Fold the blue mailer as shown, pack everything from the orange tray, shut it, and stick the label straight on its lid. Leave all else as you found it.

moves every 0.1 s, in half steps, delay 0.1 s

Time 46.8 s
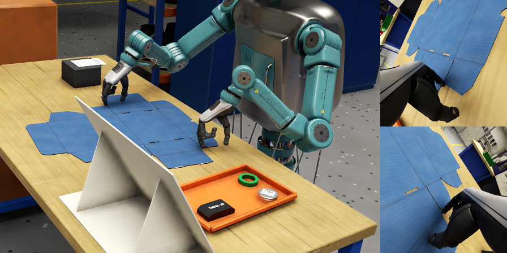C523 R451687725496599515424506436035t515512624i515581625m506544574e499665794 L537685651520597487598481510036t515488624i515418626m506456574e610672648

R490502520i499500499 L526504513500498497500e523488483
R483500509 L523504502i501501499e522486482
R485500505 L518502498e519486485
R490500502i500501500 Le512490490
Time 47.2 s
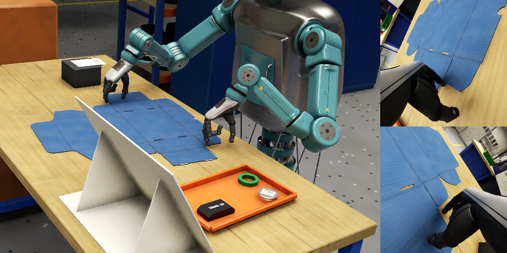C523 R450687730496599515424507435035t515512624i515580625m506544574e499665798 L541685655521597487597481511036t515488624i516417626m506456574e614669645

Li500501500
Ri501501501 L500502500501500499500
Li499501500
hold
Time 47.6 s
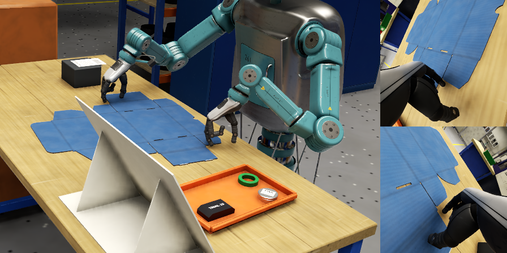C523 R449687730497599515424507435035t515512624i515581625m506544574e499665798 L543685655522597488597480511036t515488624i516418625m506456574e616668643

R500494500 L501496499
R500478500499500501500e504482498 L501480499i500500501e504474496
R500460500e513464495 L500460500499500501500e507452495
R501448501e517452491 L501448501e507440495
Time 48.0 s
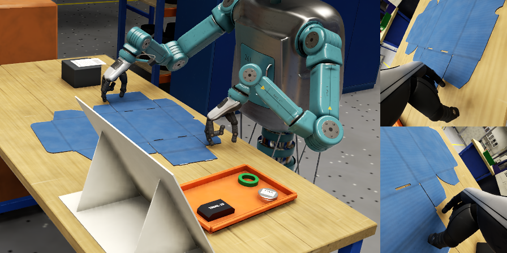C523 R449683730496599515424506435036t515512624i516582625m506544574e500661798 L543682655522597488597480511036t515488624i515419625m506456574e616663643

R503450500e514454488 L501450501e504442498
R499458499e512456490 L499458499e504446498
R499470499e517460491 L499468499501500499500i500499500e509452502
R500488500e515478492 Le507468501
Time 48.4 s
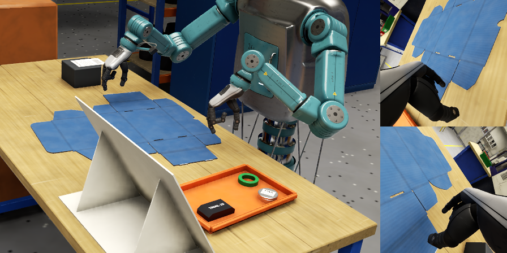C523 R449674730496599515424506435036t515512624i516582625m506544574e502654796 L543673655521597487597480511035t515488624i515419626m506456574e617654642

R500500500501500499500
L500504500
hold
L500498500
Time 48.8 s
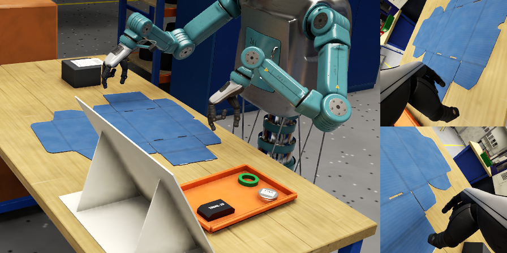C523 R449673730497599515424508435036t515512624i516582625m506544574e504651795 L543672655522597488597479511036t515488624i515418626m506456574e618650642

hold
L491502498
R499502499501502501500 L477504490499496501500
R498506496501504501500 L454506479496490502500
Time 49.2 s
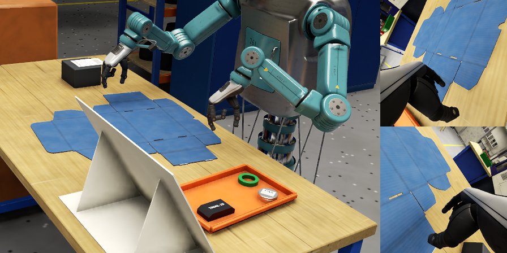C523 R449673730497599515424507435036t515512624i516582625m506544574e504651795 L542672655522597488597479511036t515488624i515418626m506456574e617650642

R495508493504508501500 L429512468494484503500
R494512492504510501500 L413514461494480503500
R494514489507512501500 L409516457493480505500
R494518486507514501500 L408514456493480505500
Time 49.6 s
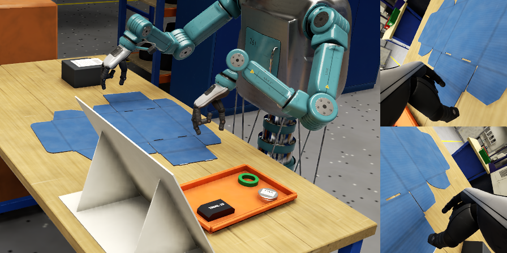C523 R448674729496598518421508439036t515512624i516582625m506544574e504651793 L529674649522597487596481522036t515488624i515418626m506456574e607651645

R492518485509516502500 L408516456492480506500
R491516486507514504500 L406516457490478505500
R494514489506512503500 L408516459490478505500
R495510493504508501500 L418512462493482505500
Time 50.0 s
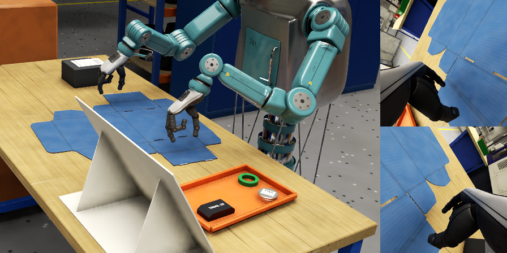C523 R447678726497597524415510448036t515512624i516582625m506544574e504650787 L510677640522597486592485537036t515488624i515418626m506456574e591648649

R497506494504506501500 L437510472496486504500
R498504496 L460506482496492504500
L481504491
hold
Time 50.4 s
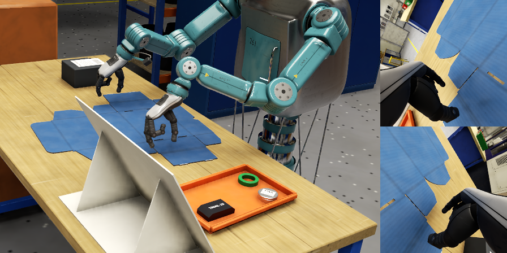C523 R446680725498596526413511453036t515512624i516582625m506544574e504649784 L497680634522596485588488547036t515488624i515418626m506456574e579644653

hold
hold
R500508500 L500508500
R500520500 L500518500
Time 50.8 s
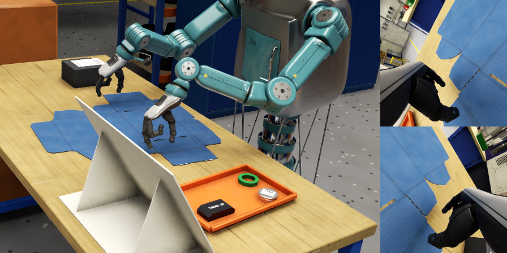C523 R446680725498596526413511453036t515512624i516582625m506544574e504649784 L496680633521596484588489547036t515488624i515418626m506456574e579644653

R500532500 L500532500
R501536499 L499536501
R504524493 L495526509
R507510487 L491512513
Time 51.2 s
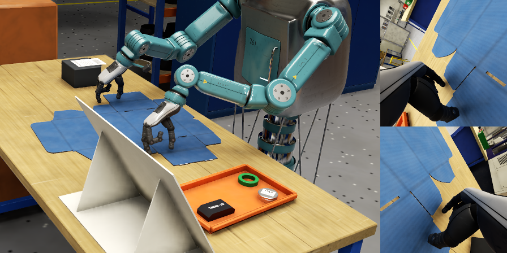C523 R446686725498596526413511453036t515512624i516582625m506544574e506650785 L496686633521596484588489547036t515488624i515418626m506456574e579645654

R508502483 L491504516
R506502484 L492504517
R505502491497500497500 L495504512503500500500
R503502497493500496500 L497504506507500504500
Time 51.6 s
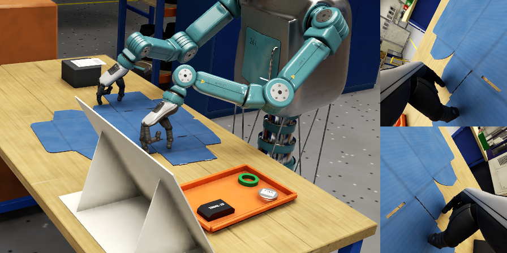C523 R447686722497596526412511453035t515512624i515582625m506544574e507650782 L494686636520596483588490547036t515488624i514418626m506456574e578646656

R501502499486500495500i501500500e498504520 L500502503514500508500i502500500
R500502500479500494500 L501502501520500513500
R500502503470502489500 L503504500525500517500i503500500
R500500506464502489500 L503504500528498523500
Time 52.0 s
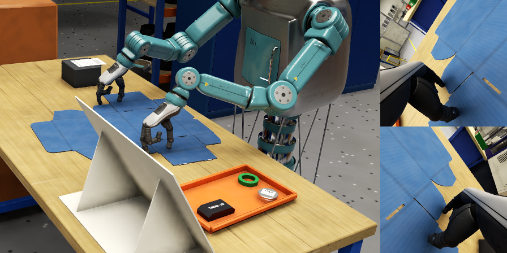C523 R447687722501599515412508453036t515512624i514582625m506544574e506651786 L494686636513599493588491547036t515488624i513418625m506456574e580647655

R502500504464500494500i502500500 L503502500524500527500i504501500
R503498503466498504500i503500500 L503498503515502530500
R506494500468498517500 L505494507504502534500
R508490497471496525500 L503492511496504537500
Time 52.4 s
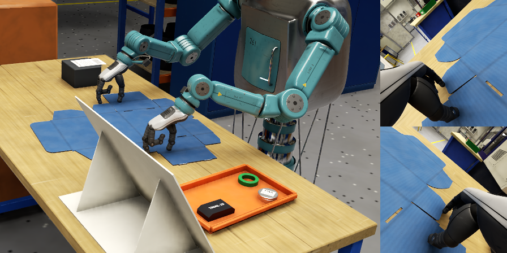C523 R447686723502600491412498453036t515512624i514582625m506544574e510656794 L495686635494600506588502548036t515488624i515418625m506456574e588651654

R510484493473492527500 L501484514495508538500e557526500
R511474488473488524500i504499501 L495476517497512536500i503501500
R516462480475480512500 L490462526504520528500
R519456471479474499500 L484456532512526516500
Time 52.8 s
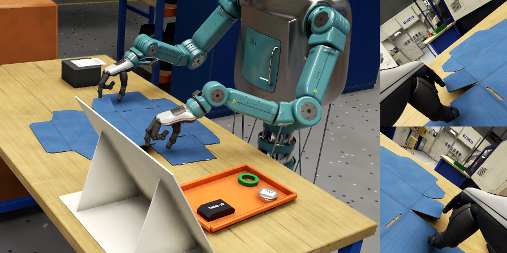C523 R448682722486595473416474452036t515512624i514583625m506544574e517662802 L494682636470595503586526544036t515488624i514418625m506456574e600657654

R517462461485472486500i504497501 L476462538520528505500i504501501
R519472455491470478500 L473472541524530495500i504502501
R521484451496470472500i503496501 L471484547526530489500
R520496448500472467500 L468496547526530483500
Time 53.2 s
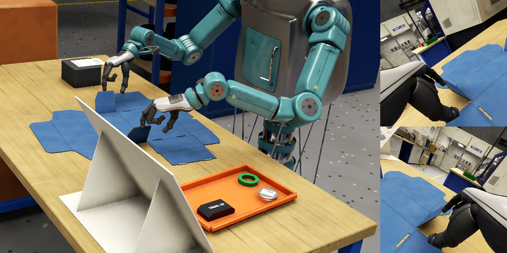C523 R452672713503592461425476438037t515512624i517585626m506544574e510657801 L489672645469592524593523529037t515488624i518416625m506456574e595651649

R523510445506472470500i501495500 L467512551520528478500i501504501
R525524444513474474500i500494499 L465524552513526474500i499505501
R522534447519478485500i499494499 L468536552503522476500
R521530451520484494500 L471530547495516479500i499502500
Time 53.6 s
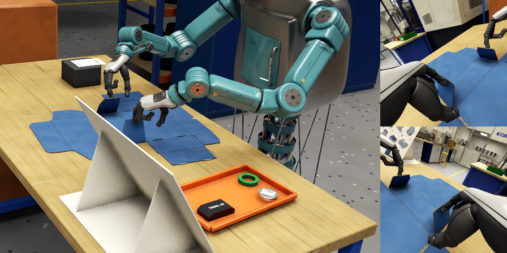C523 R458675702525592471434494425034t515512624i518579625m506544574e504650790 L483675655489592537599506514035t515488624i518420626m506456574e582645652

R518536462518488498500e487474461 L479534535491512483500
R510534474516492501500i499501500e489478474 L484532523492508488500i499500499
R502522489510496501500i499502500 L493522510495504493500i498499499
R499504501i498503500 L501504499i498498499
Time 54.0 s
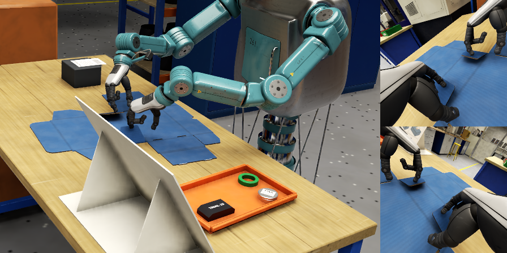C523 R460681697527595482439502421034t515512624i517578625m506544574e502647784 L480681661500594533600497507034t515488624i517421626m506456574e575643655

R490480523490504499500i498503500 L513480477505496507500i498498500
R481462542482510499500 L524462459511490515500
R475464556482510499500i499502500 L532466448511490515500i499499500
R473476562486508501500 L537476442508492512500
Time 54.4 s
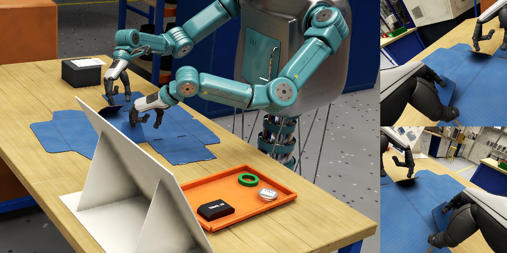C523 R457676704526593473435496424035t515512624i515581625m506544574e502649792 L484676654491592537599504512035t515488624i515419625m506456574e581644651

R476488570497506503500 L544488443499494504500
R486494574510504507500 L553492448488494495500i501500500
R499494578522506512500 L565494456478494488500
R509494582529508516500i501500500 L575494463471494484500
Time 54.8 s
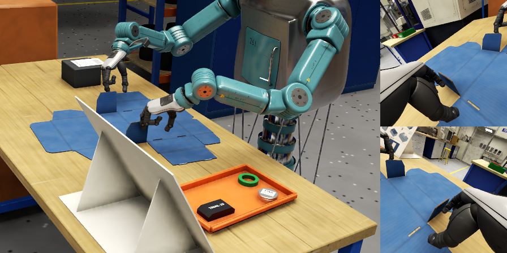C523 R453674717522594474433495426036t515512624i515582625m506544574e502650801 L493674644490594532599505516035t515488624i515418625m506456574e589645647

R515492584533508520500 L581494465467492483500
R516492586535508518500 L581492465465492482500
R515494584535508518500 L578494466465492482500
R515494584535508518500 L578494466465492482500
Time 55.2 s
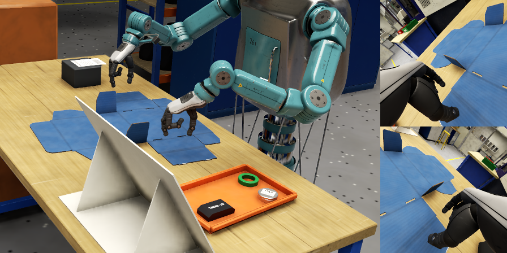C523 R456672738505600499428503431036t515512624i516582625m506544574e503648816 L512673635502600506597497522035t515488624i515419625m506456574e604643639

R515494584535508518500 L578494466465492482500
R515496579532508516500 L574494470468492482500
R508498551520506510500 L547498481481496488500
hold
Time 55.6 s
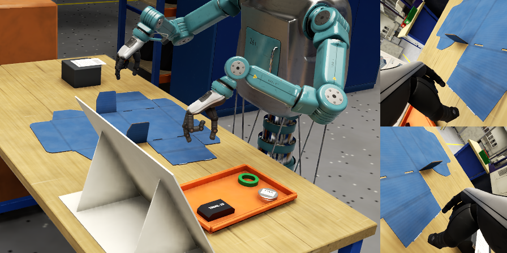C523 R458671753495598518424508436036t515512624i516582625m506544574e503646823 L526671628513598486596492528035t515488624i515419625m506456574e612641636

L501502499499500499500
hold
hold
R505512521509502505500 L519512491491498495500
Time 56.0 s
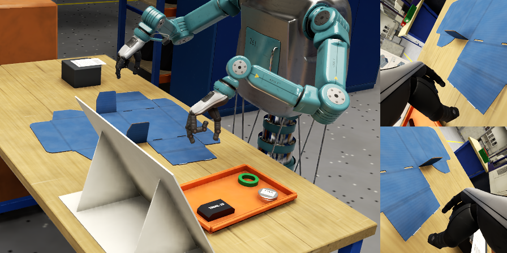C523 R458671754494598520423508436036t515512624i516582625m506544574e503645825 L527671628514598484595491528035t515488624i515419625m506456574e613641635

R509526541516504509500 L538526483484496491500
R507538534514502508500 L531538487487496493500
R503542514 L513542495
R500532503 L501532499
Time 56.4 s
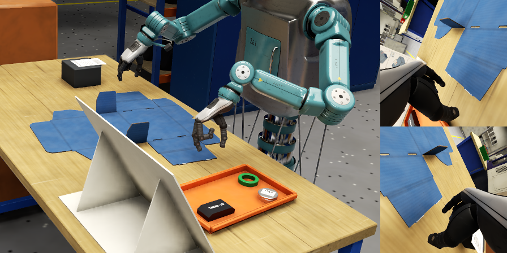C523 R459677760490596528422510438036t515512624i516582625m506544574e505646828 L532677625518596477594490531035t515488624i515419625m506456574e617641635

hold
hold
hold
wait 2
R497510500 L499508501
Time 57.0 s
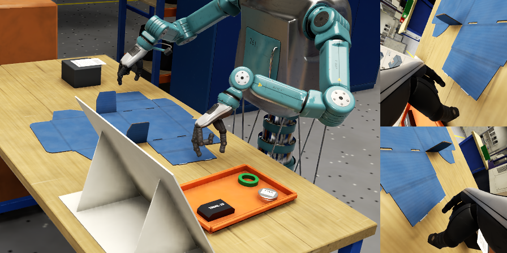C523 R459680760490596528422510438036t515512624i516582625m506544574e506647829 L532680625518596477594490531035t515488624i515419625m506456574e618642636

R496520502 L499520501
R494532500 L497532503e500506503
R496534499 L497536506
R500526494 L495524509
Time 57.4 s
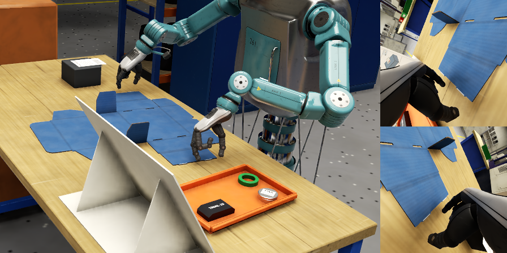C523 R458684760490596528422510438036t515512624i516582625m506544574e507648829 L532684625518596477594490531035t515488624i515419625m506456574e618643637

R505512488 L492512514
R509504484 L492504517
R511502483 L491504516
R505502488497500497500 L493502510503500500500
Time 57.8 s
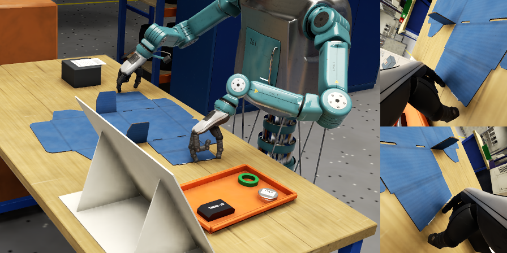C523 R459686758490596528422509438036t515512624i515582625m506544574e508649827 L530686628518596477594490532035t515488624i515419625m506456574e617645638

R501502496494500495500 L499502504508500500500i501499500
R500500500488500489500 L500502500516498504500i501498501
R499500501482502484500 L501502499523498508500
R497500503475502480500 L503500497532498510500
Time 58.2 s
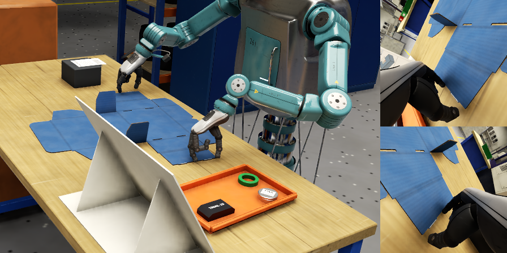C523 R460686757496598520422510438035t515512624i514581625m506544574e508650828 L530686628515598486594490532035t515488624i514419626m506456574e617645638

R496498504472502477500i501501501 L503500494534498510500i502497500
R497492503474502478500 L501494496532498510500
R499486501480502484500 L500488500526498507500
R503476497485500489500 L497476503519500506500
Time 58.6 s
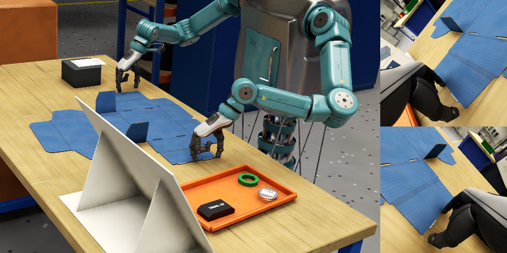C523 R459686758509599505422510439036t515512624i514582626m506544574e510649832 L530686628509599505594490532036t515488624i514418625m506456574e620644637

R505468491488500492500i502501500 L495466509512500505500i502499500
R509458484488498495500 L491458516510500507500
R513454477487498493500i503501500 L488454525512502508500i503499500
R520456469487494493500 L484456532512506508500
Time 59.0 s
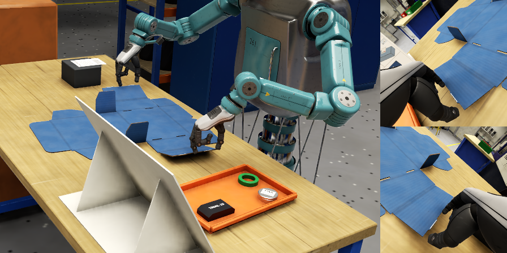C523 R460679756513599497422508439035t515512624i513581626m506544574e509647833 L529679629505599514594491533036t515488624i514418625m506456574e621642636

R521462465488492495500i504502500 L482462535510508507500
R515484478496494496500 L490484523506506503500i504499501
R504508496501498499500 L499508504500502497500
R495530514510500504500i504502500 L509530487491500492500
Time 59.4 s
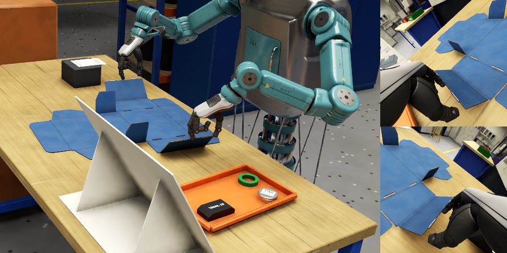C523 R462672753515599492422506437035t515512624i515581625m506544574e507646832 L527672633502599517595493531035t515488624i515419625m506456574e620641635

R491544524517500508500 L513544480484500491500i503498501
R491542524525498515500i503503501 L516542480475502488500
R500532527528496517500 L522530485470504489500
R533518535526500519500 L547516508471500487500
